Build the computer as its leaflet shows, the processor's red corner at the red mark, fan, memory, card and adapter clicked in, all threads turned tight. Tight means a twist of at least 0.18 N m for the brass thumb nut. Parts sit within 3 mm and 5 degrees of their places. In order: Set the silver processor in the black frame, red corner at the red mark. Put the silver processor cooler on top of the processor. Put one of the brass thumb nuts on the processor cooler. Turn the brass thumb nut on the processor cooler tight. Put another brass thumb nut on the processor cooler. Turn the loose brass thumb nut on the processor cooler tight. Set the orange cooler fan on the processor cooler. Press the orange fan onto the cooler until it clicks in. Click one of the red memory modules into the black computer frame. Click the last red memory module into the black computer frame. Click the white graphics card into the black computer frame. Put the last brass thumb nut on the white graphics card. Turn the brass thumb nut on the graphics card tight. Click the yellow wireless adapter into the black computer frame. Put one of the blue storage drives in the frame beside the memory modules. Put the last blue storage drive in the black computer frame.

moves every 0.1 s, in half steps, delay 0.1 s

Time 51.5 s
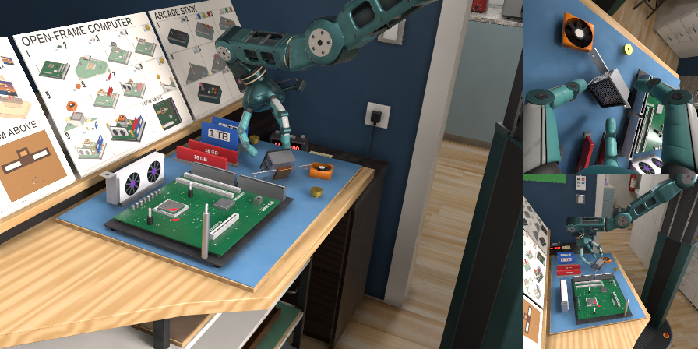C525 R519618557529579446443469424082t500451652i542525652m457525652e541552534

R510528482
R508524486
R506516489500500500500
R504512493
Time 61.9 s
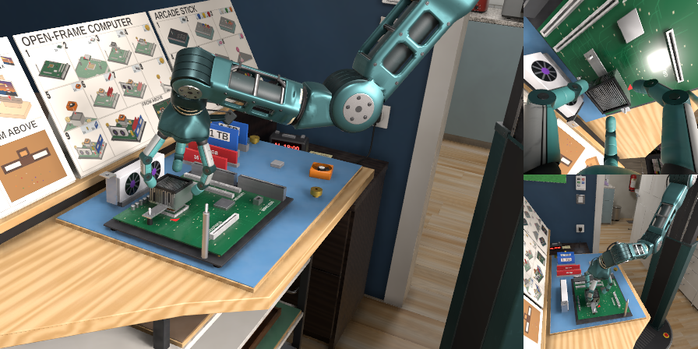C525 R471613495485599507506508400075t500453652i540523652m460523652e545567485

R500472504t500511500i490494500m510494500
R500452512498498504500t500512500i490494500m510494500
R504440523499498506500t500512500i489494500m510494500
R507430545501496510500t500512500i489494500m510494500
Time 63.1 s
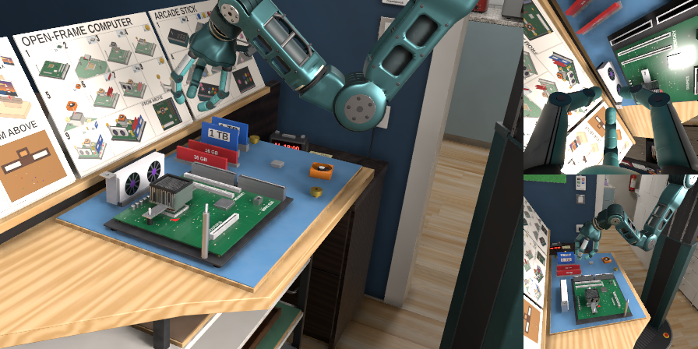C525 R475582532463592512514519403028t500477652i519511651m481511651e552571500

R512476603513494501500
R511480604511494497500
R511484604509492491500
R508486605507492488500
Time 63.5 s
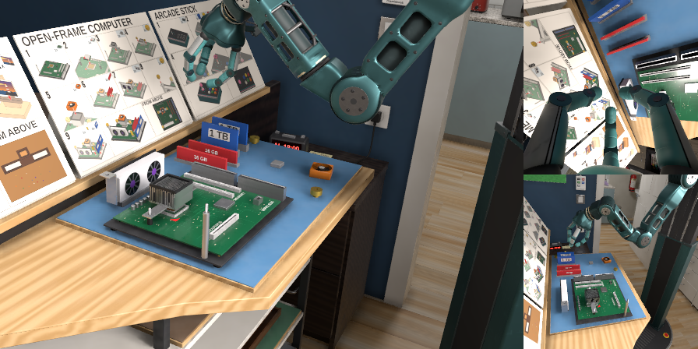C525 R477578551463591518518526405031t500476652i520512652m479512652e551570507

R510488606505494487500
R510492606501494482500
R510494606497494480500
R509496608494492478500
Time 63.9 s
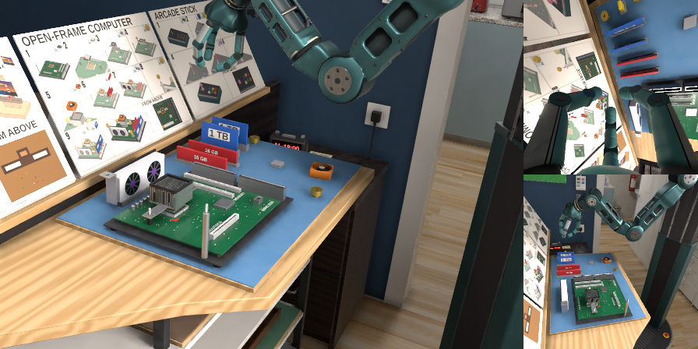C525 R480575577474595518527525407031t500476652i520512652m479512652e545561523

R509500608491492479500
R509504608487492477500
R508510605486494479500
R505514590487494482500
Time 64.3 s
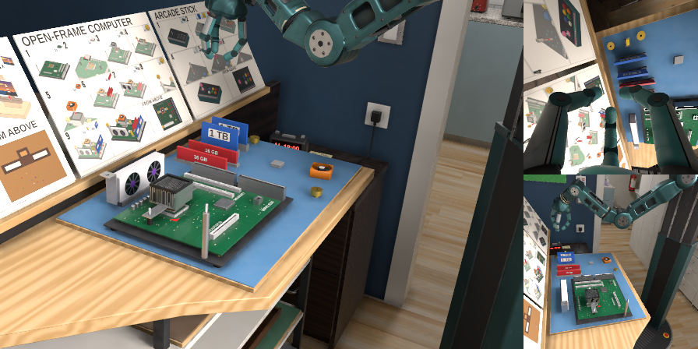C525 R482576597487599510535514407031t500476652i520512652m479512652e541550536

R505516569490496485500
R504516546491496491500
R503516527496498495500
R500512512
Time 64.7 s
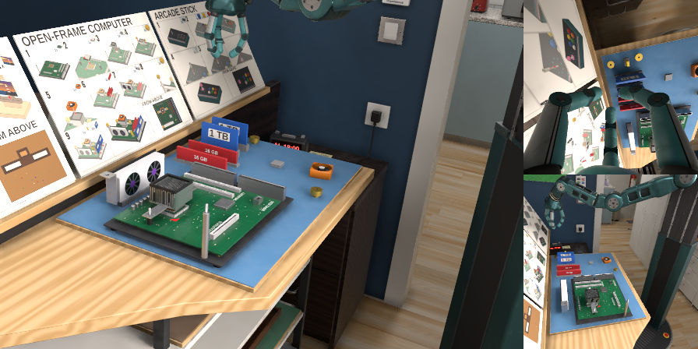C525 R484579612499600500539501408031t500476652i520512652m479512652e537532549

R498508504500500500500
R498502499500500500500
R500500500
hold
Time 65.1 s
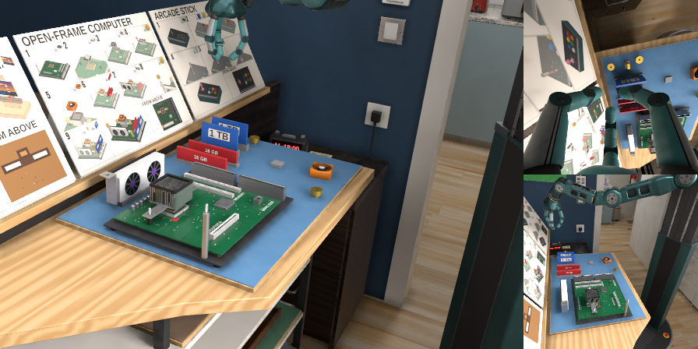C525 R484581614499600499539500408031t500476652i520512652m479512652e537529550

hold
R500504500
R498512499e500512500
R498522499e500524500
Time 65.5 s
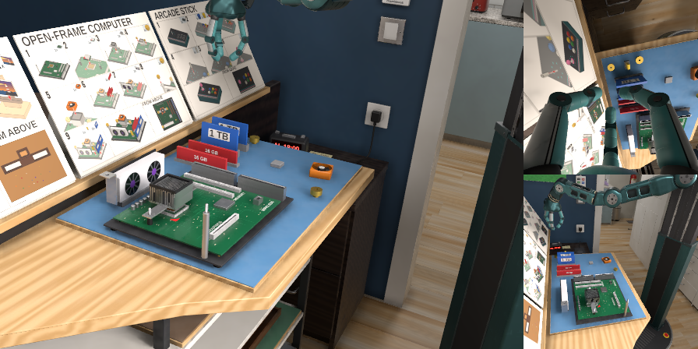C525 R484582614499600500539500408031t500476652i520512652m479512652e537529550

R500534500e500538500
R500544500e500544500
R500554500e501548498
R500554500e501546498
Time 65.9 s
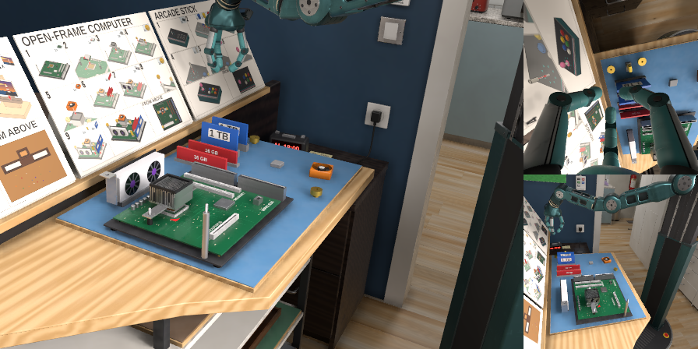C525 R484592614499600500539500408031t500476652i520512652m479512652e537539550

R500548500e500544500
R501546498e500544500
R500542500e500542500
R500540500e500542500
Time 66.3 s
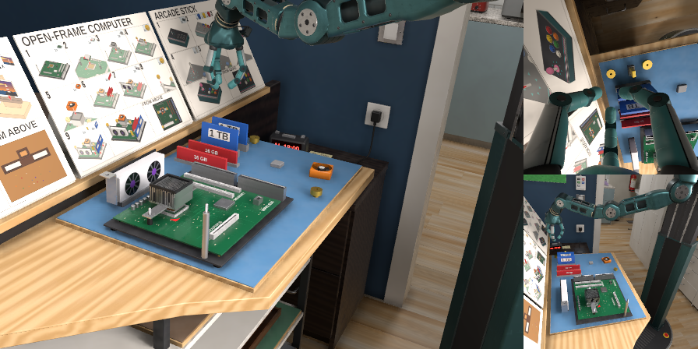C525 R484601614499600499539500408031t500476652i520512652m479512652e537546550

R500540500e500542500
R500542500e500542500
R500542500e500544500
R500542500e500546500
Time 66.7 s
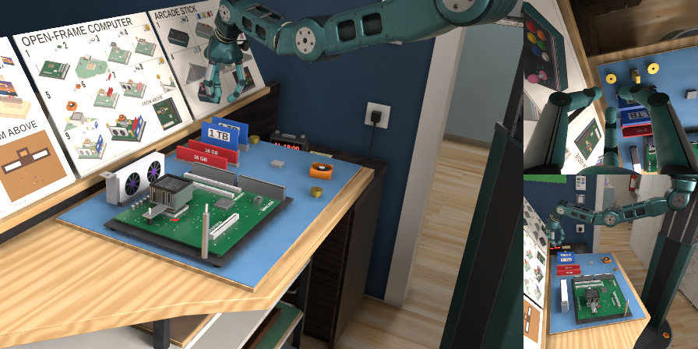C525 R484610614499600500539500408031t500476652i520512652m479512652e537555550

R500546500e500546500
R501546498e500546500
R500542500e500544500
R500538500e500544500
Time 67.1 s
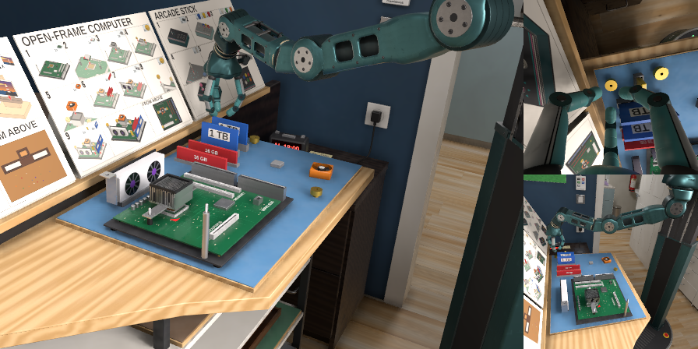C525 R484619614499600500539500408031t500476652i520512652m479512652e537565550

R500530500e500542500
R500520500e500528500
hold
hold
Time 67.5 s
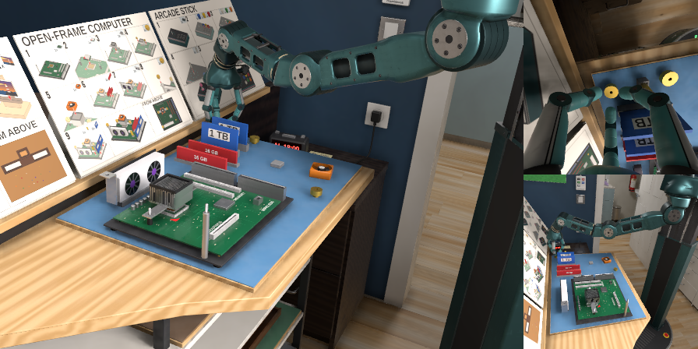C525 R484625614499600500539500408031t500476652i520512652m479512652e537573550

hold
hold
hold
R501510498
R501518498501500498500
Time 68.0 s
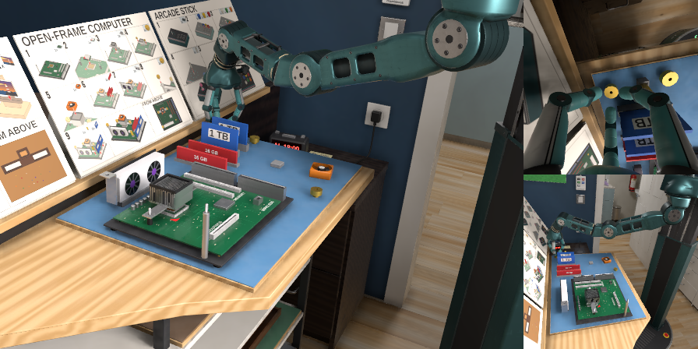C525 R484625614499600500539500408031t500476652i520512652m479512652e537573550

R501524498
R498524499
R498522499
R500514500
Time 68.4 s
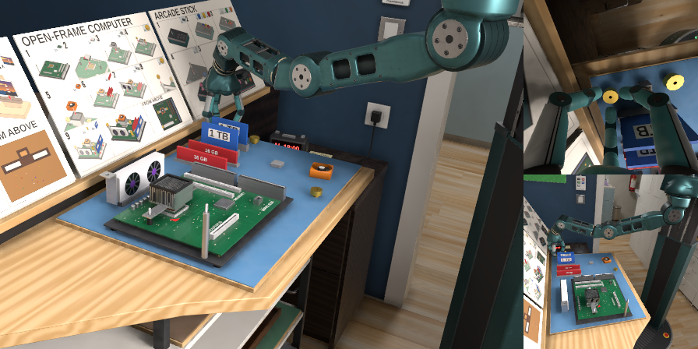C525 R484629614500600500539500408031t500476652i520512652m479512652e537574550

R500506500
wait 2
Rt500502500i498499500m502499500
Rt500505500i496498500m504498500
hold
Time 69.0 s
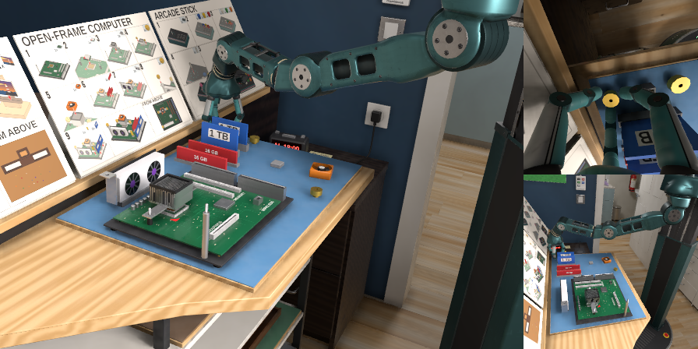C525 R484631614500600500539500408029t500477652i520511652m480512652e537574550

Rt500505500i496498500m504498500
Rt500505500i496498500m504498500
Rt500499500i500500499m504498500
Rt500503498i496498498m503498498
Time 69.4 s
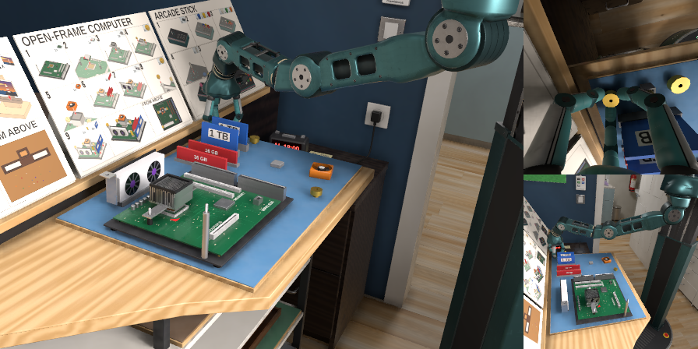C525 R484631614500600500539500408022t500481653i517510653m483510653e537574550

R501502498t500507496i491495495m508495495
Rt500509496i489494495m509495495
hold
hold
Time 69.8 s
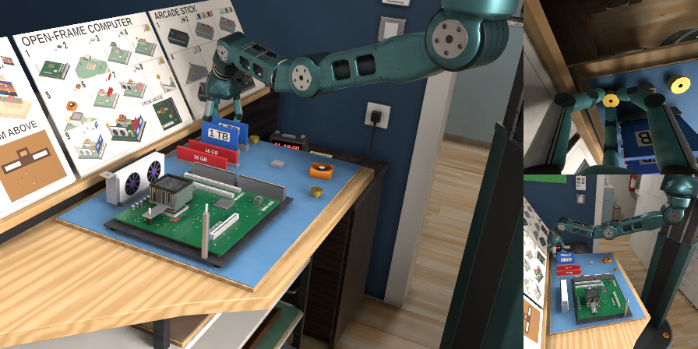C525 R484631614500600500539500408020t500482652i516509652m484509652e537574550

R500496500
R500488500e500488500
R500474500e500472500
R500460500e500458500
R500450500e500454500
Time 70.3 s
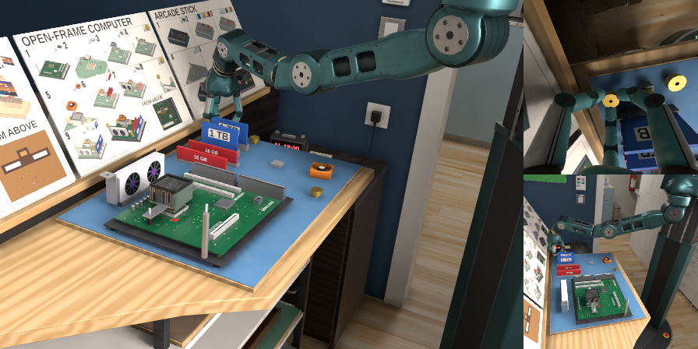C525 R484628614500600500539500408020t500482652i516509652m484509652e537571550

R500442500e500456500
R500448500e500460500
R500460500e500462500
R500466500e500462500
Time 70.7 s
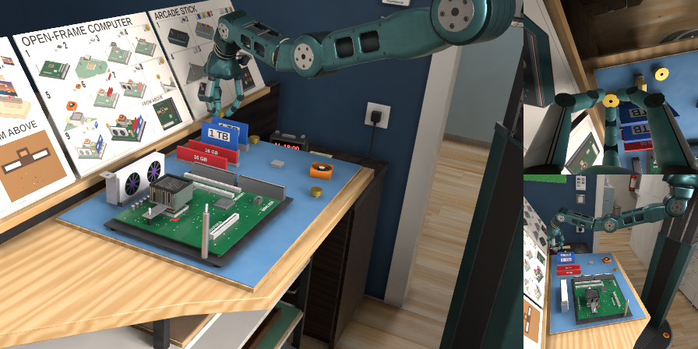C525 R484617614500600500539500408020t500482652i516509652m484509652e537562550

R500464500e500462500
R501460498e500462500
R501458498e500460500
R500460500e500458500
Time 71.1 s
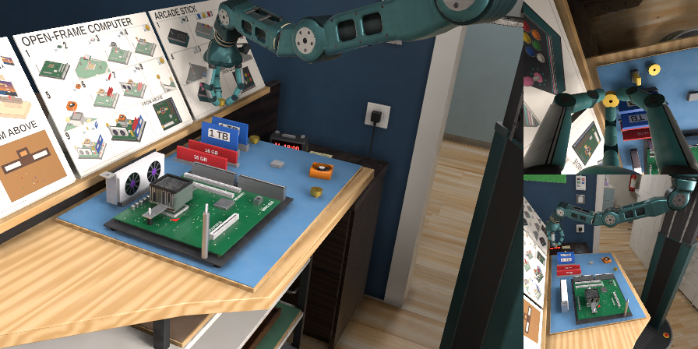C525 R484610614500600500539500408020t500482652i516509652m484509652e537554550

R500462500e500458500
R500458500e500458500
R500458500e500458500
R500460500e500460500
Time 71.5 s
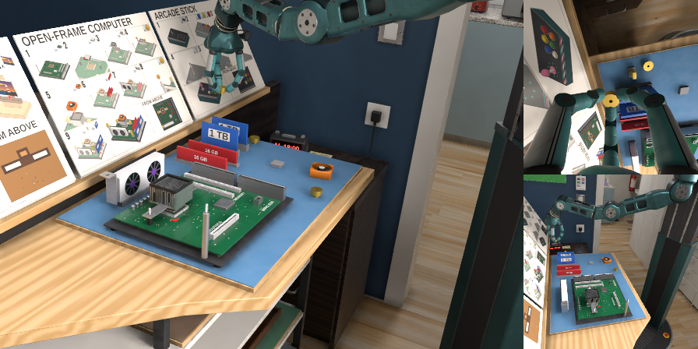C525 R484601614500600500539500408020t500482652i516509652m484509652e537545550

R500466500e500462500
R500476500e500466500
Re501480498
hold
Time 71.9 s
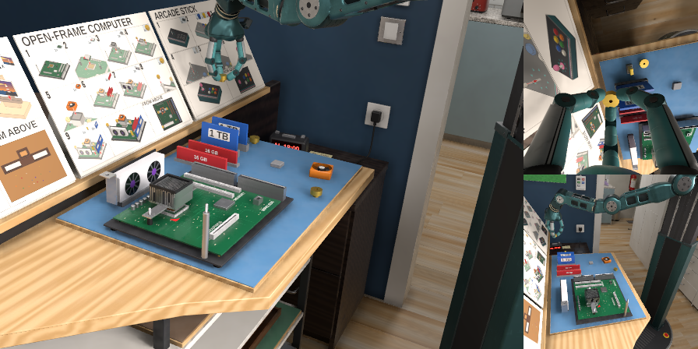C525 R484594614500600500539500408020t500482652i516509652m484509652e537537550

hold
hold
hold
R499488490502500501500
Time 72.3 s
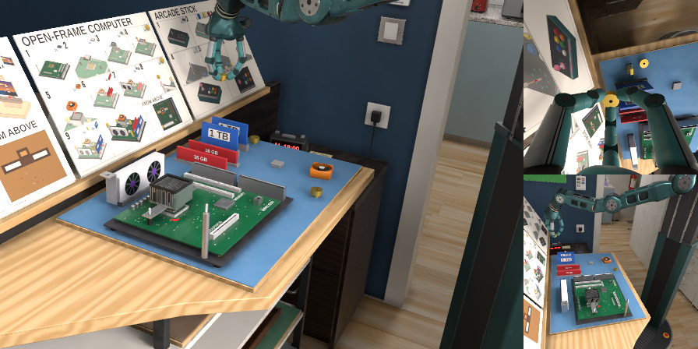C525 R484594614500600500539500408020t500482652i516509652m484509652e537536550

R495480479504498505500
R494478458507496508500
R493478439510496510500t500508497i490494495m510493495
R489482416515494515500t500509497i489493495m512493494
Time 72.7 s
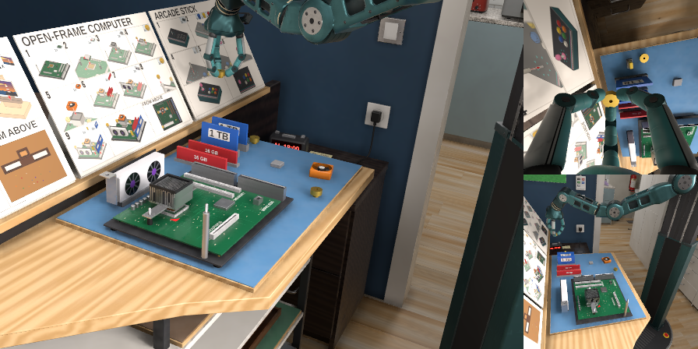C525 R483589606495600505541507409020t500482652i516509652m484509652e539549542

R487484399517492519500t500510496i487492494m513492493
R486488392515492518500m513492493
R485492391513492518500m513492493
R484498393511490517500m513492493
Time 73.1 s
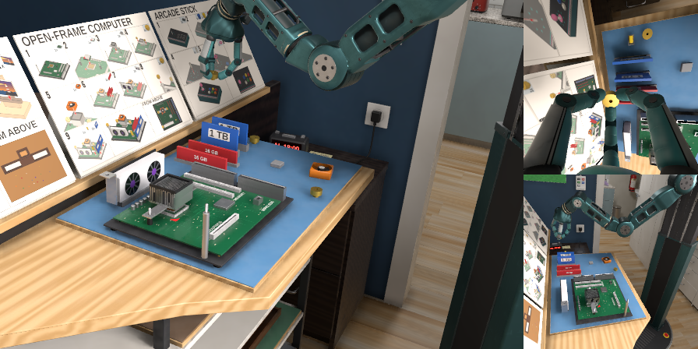C525 R480586588482597516544522413019t500482652i516509652m484509652e544563530

R484500393509490516500
R484502393506490515500
R484502393503490515500
R484504396500490512500
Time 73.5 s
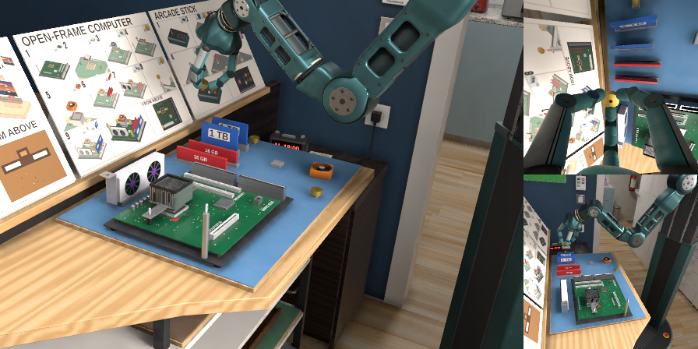C525 R476586562467592520547534418019t500482652i516509652m484509652e552576512

R483506397498488508500
R482510396495488504500
R482512396493490501500
R482514396491490495500
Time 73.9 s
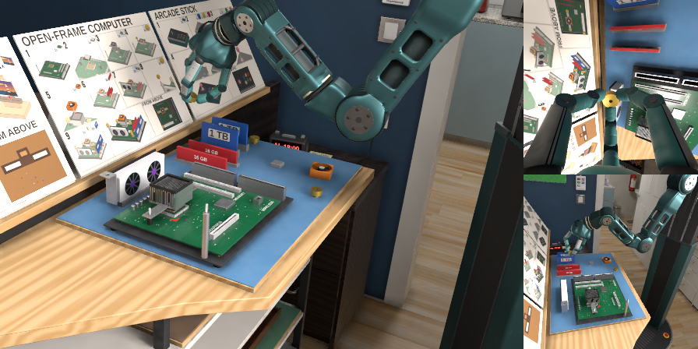C525 R472588542462591516551535421019t500482652i516509652m484509652e555578505

R482516396490488492500
R481518398491488488500
R482520399490490485500
R482524399492490482500
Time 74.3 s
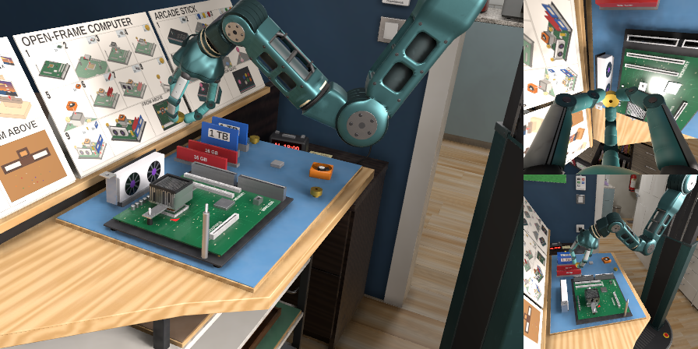C525 R468592520468594508559526424019t500482652i516509652m484509652e553578498

R481528401493492480500
R481534401495492477500
R480538403495492477500
R482546408497492476500
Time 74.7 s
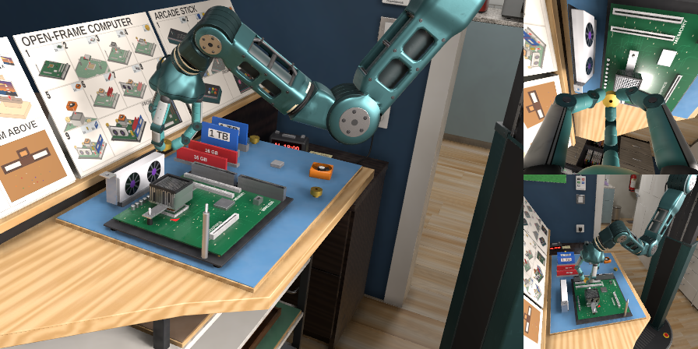C525 R465599499483598502567513427019t500482652i516509652m484509652e546575490

R484554416497492476500
R487558436498494483500
R492554457500496488500
R496544477
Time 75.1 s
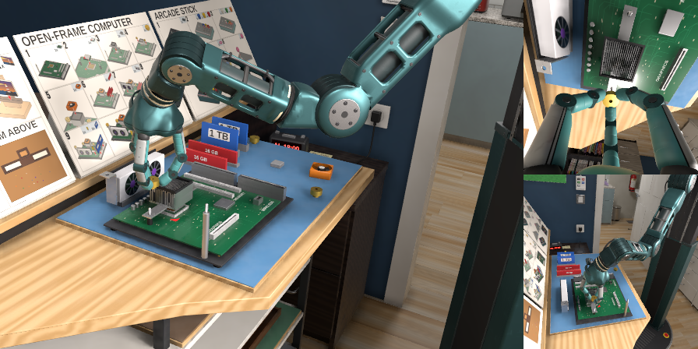C525 R462610483498600500571502430019t500482652i516509652m484509652e539569483

R499530490499500497500
R499518497
R500508500
hold
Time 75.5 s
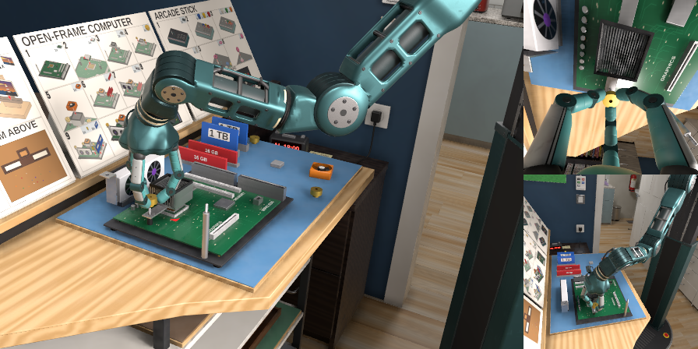C525 R462616481500600500571500430019t500482652i516509652m484509652e538568482

hold
R500500500
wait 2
R499500502
hold
R499500502
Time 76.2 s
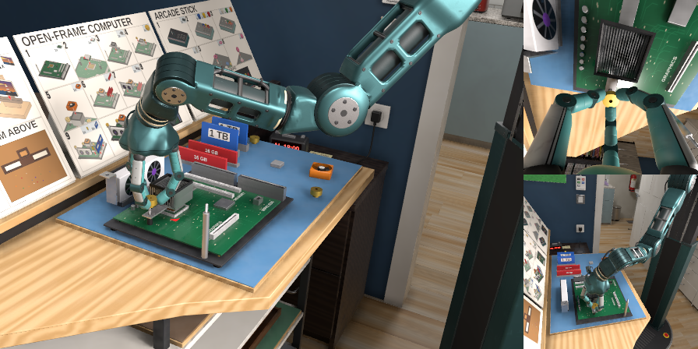C525 R462617481500600500571500430019t500482652i516509652m484509652e538568482

R499502502
R500506500
R500510500
R500512500m513491493
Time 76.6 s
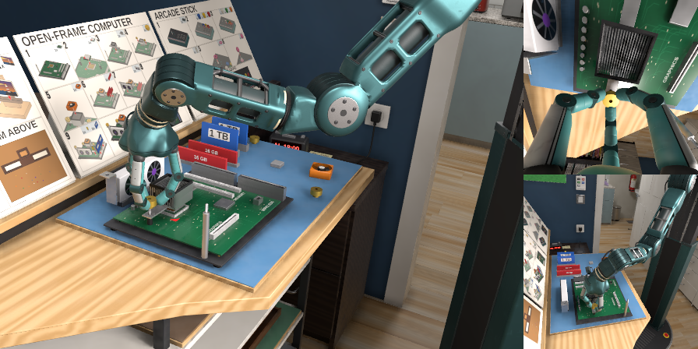C525 R462618481500600500571500430019t500482652i516509652m484509652e538568482

R500512500m513491493
R500512500m512491493
R500512500t500507497i492495496m508494496
Rm508494496
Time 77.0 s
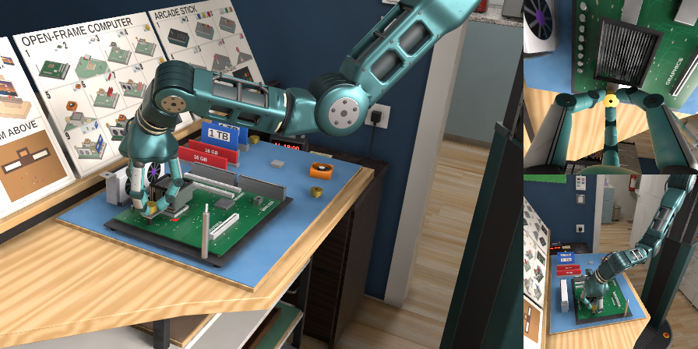C525 R462620481500600500571500430019t500482652i516509652m484509652e538569482

Ri491494495m509493495
Rt500508496i489494494m511492494
Rt500509495i488493493m512491493
R500502500500504500500t500510495i487492493m513491493
R500502500500522500500t500510496m512491493
R500502500500544500500m512491493
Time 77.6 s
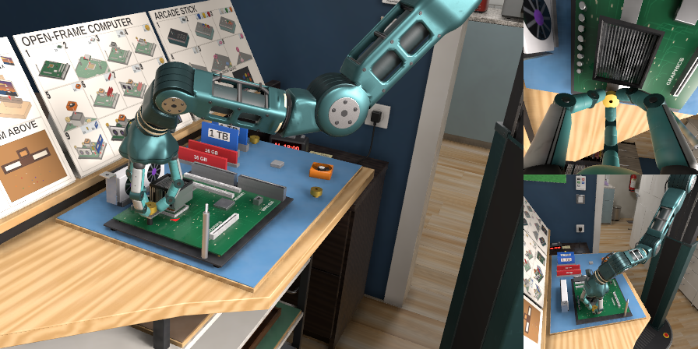C525 R462620481500600500571500429019t500482652i516509652m484509652e538568482

R500502500500554500500t500508497i490494495m510492494
R500502500500552500500t500509496i488493494m512492493
R500502500500534500500t500510496m512491493
Rm512491493
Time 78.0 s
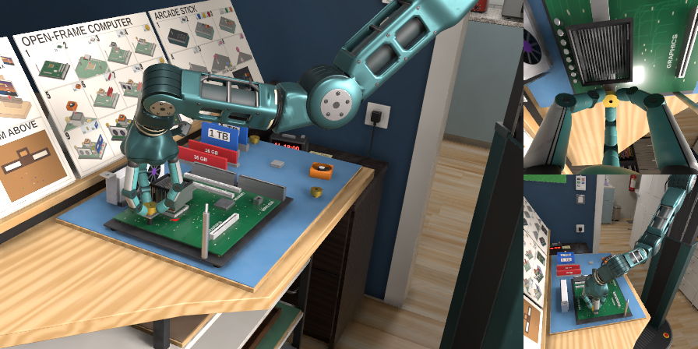C525 R462620481500600500539500408019t500482652i516509652m484509651e533563480

Rm512491494
Rm512491494
Rt500507497i490494496m509493495
Rt500502499i497498499m503498498
Rt500499500i501500500m499500500
Rt500499500
Rt500498500i502501500m499501500
